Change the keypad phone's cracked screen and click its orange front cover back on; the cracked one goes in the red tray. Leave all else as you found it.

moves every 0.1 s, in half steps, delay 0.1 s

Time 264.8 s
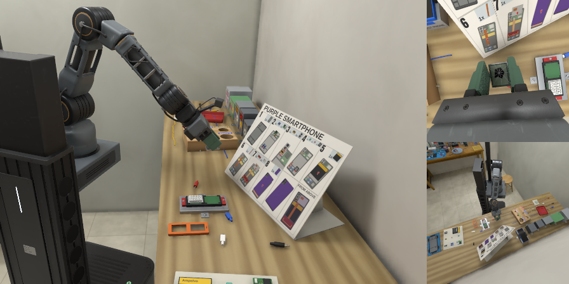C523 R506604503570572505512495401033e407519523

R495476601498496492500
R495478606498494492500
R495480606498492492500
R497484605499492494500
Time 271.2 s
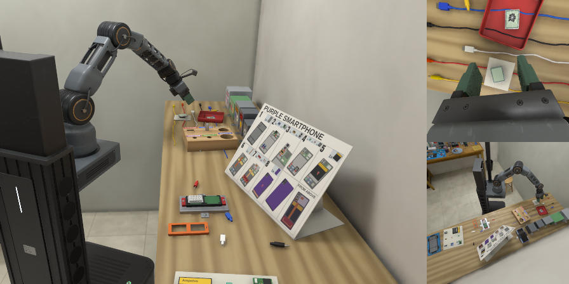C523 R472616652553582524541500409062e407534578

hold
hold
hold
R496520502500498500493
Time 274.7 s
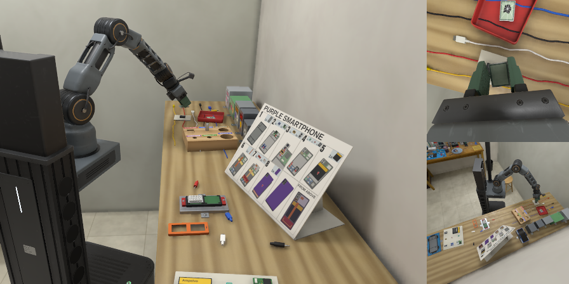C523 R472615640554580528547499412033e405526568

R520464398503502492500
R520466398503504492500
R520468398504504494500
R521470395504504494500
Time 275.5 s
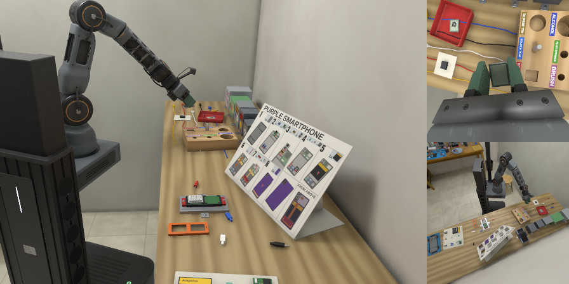C523 R480602595564572528542498409033e393515541

R523486394502510495500
R523490394502512495500
R524492392501514497500
R524496392501514497500
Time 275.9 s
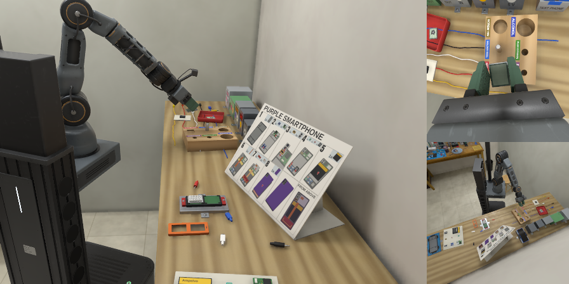C523 R485599572568569524535498406033e388513535

R522500393500512500500
R524502392498512501500
R523504390499514503500
R524508392500514504500
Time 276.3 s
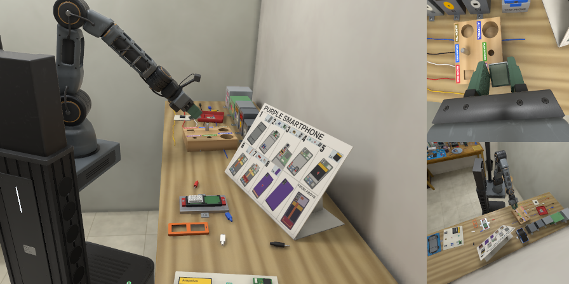C523 R490599548570569518527498404033e389513533

R524512392500512504500
R524514392498512505500
R522518393499510507500
R523520394501508506500
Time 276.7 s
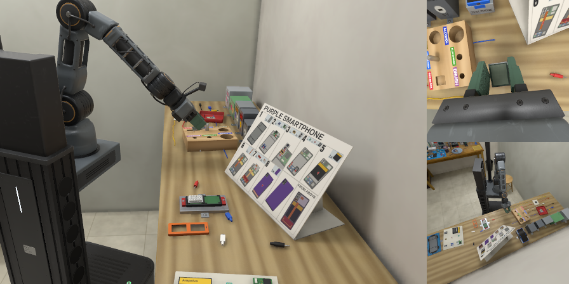C523 R494602525569571512518499402033e396515529

R523522394501508506500
R523524394499508507500
R522526397500506509500
R522530397500504509500
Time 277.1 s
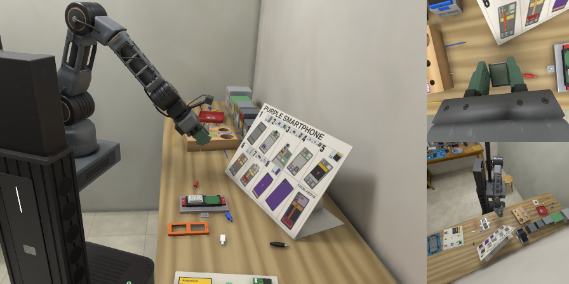C523 R499607502565575509513501401033e406519521

R522532397499502507500
R522532397499502507500
R523532399499502507500
R522536402498500505500
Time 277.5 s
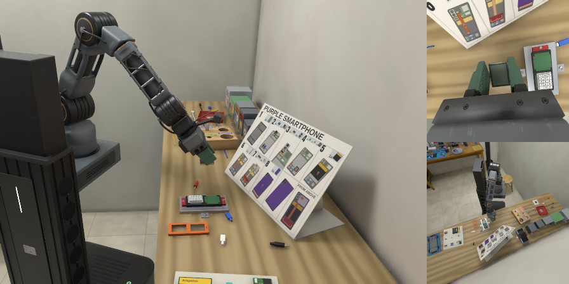C523 R504614479561579508511502401033e416526509

R520542410496500506500
R518546424496500504500
R512544452
R505540479498500501500
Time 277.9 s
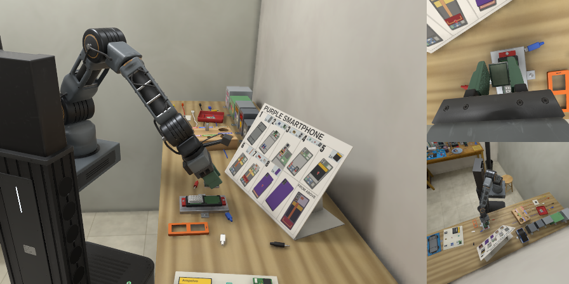C523 R508623461557582507512500401033e423536499

R501522497
R500506500
hold
hold
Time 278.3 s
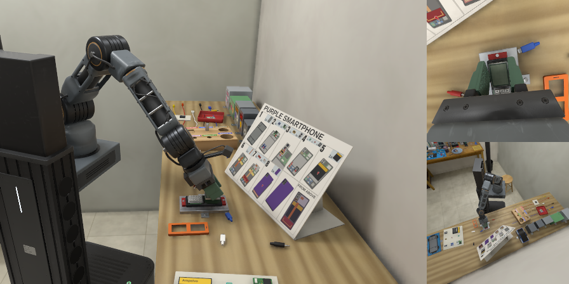C523 R508627459557582506512500401033e425538498

R501506502
R501512502
R499516503
R498514501
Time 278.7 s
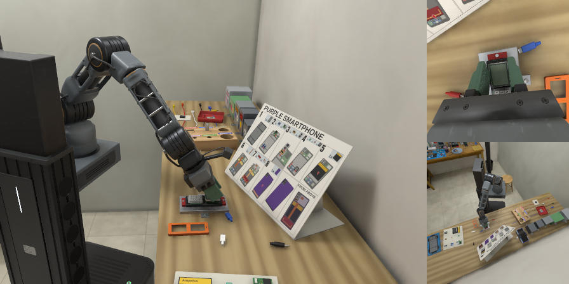C523 R508630460557582506512500401033e425539497

R500508500
hold
hold
R501502502500498500511
hold
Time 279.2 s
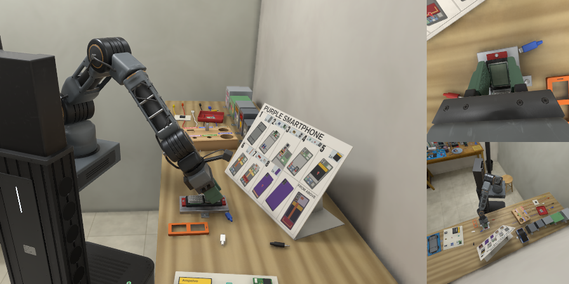C523 R508630460557582507512500401033e426539497

hold
R500502500
hold
hold
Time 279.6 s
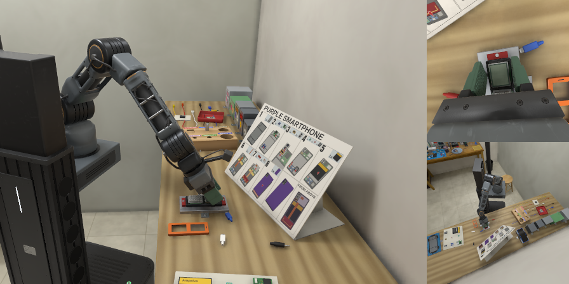C523 R508631460557582507512500401044e426539497

R500500500
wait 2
R498480496
R495462489500500500517
R481456462
R467462434501500502500
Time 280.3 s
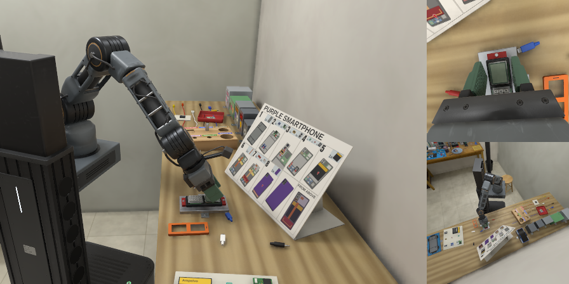C523 R507626458557582507513500401045e423537497

R457476414
R452494410501500502500
R454512413
R461526421499502503500
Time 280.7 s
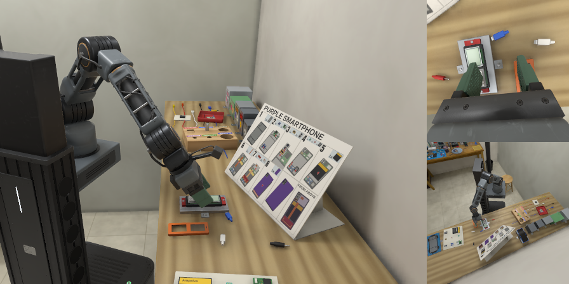C523 R497622440556582507512500401061e419540488

R473534446
R487534475
R496522491
hold
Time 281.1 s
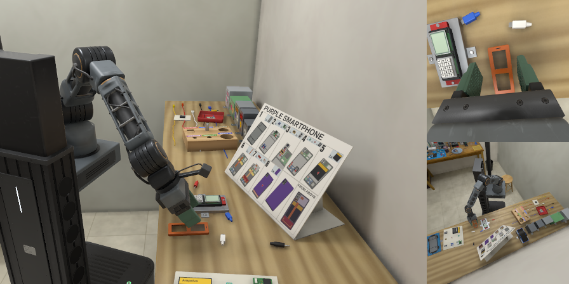C523 R492629430555583507512500401061e419545483

hold
hold
hold
R501516502500500500491
R499530503
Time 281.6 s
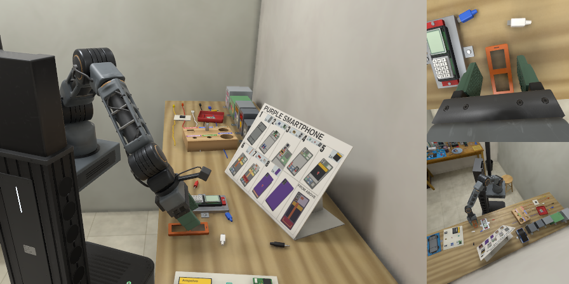C523 R492629430555583506512500401061e419545483

R498534501
R500526500
R500514500
hold
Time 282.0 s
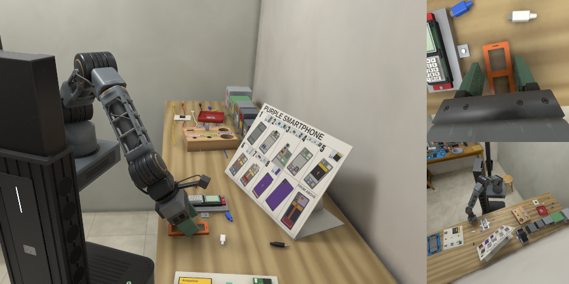C523 R492635430555583507512500401052e420548482

hold
R500500500500500500460
R500500500500500500460
R500500500500500500460
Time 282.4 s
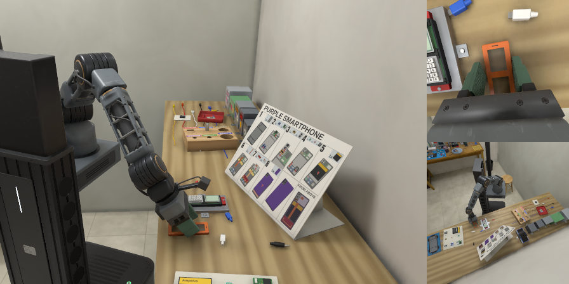C523 R492636430555583507512500401045e420548482

R500500500500500500490
R500500500500500500490
R500500500500500500490
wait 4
R500488500
R500474500
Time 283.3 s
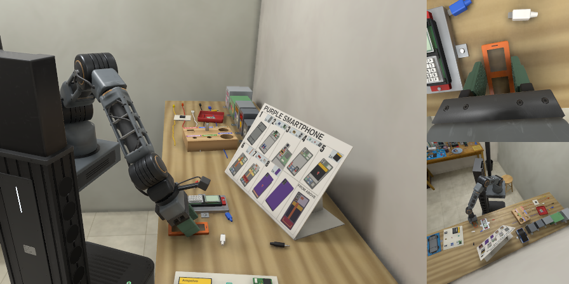C523 R492635430555583507512500401044e420547482

R500460500
R500456500
R500460500
R500470500
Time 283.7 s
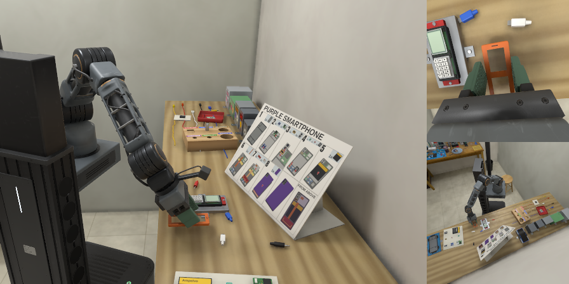C523 R492626430555583507512500401044e418543484

R500486500
R500496500
hold
hold
R505494515
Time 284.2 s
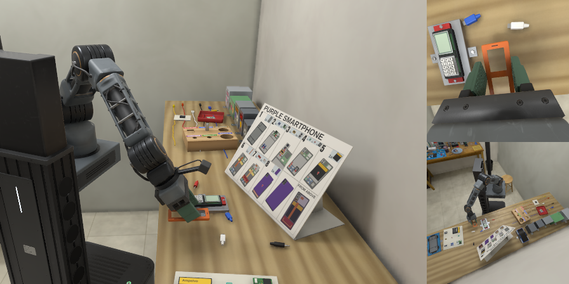C523 R492624430555583507512500401044e418543484

R512488532
R518482554
R522484570
R525488581
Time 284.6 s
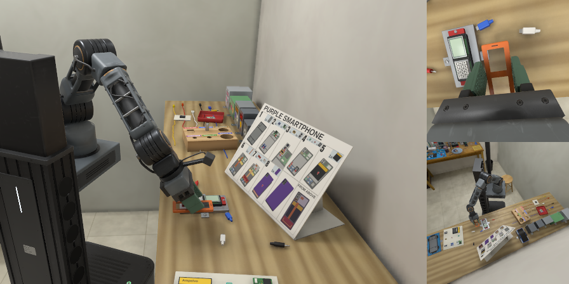C523 R496621441555583506512500401044e418538491

R525496586
R522510576
R517524561
R512532537
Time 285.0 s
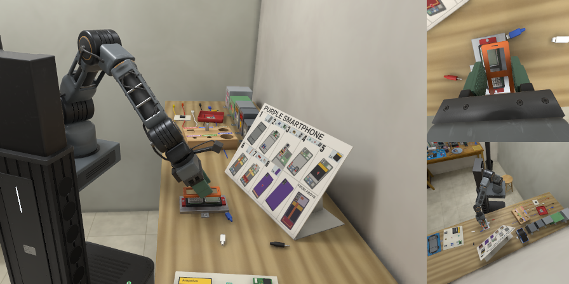C523 R501623457555583506511500401044e420534498

R506530517
R500520504
hold
hold
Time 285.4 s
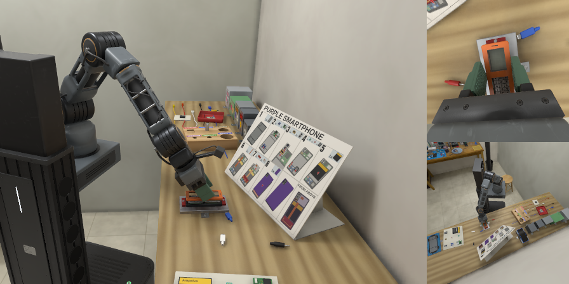C523 R501628459555583507512500401044e422535498

hold
R500504500
R500510500
R500514500
R500512500498500501500
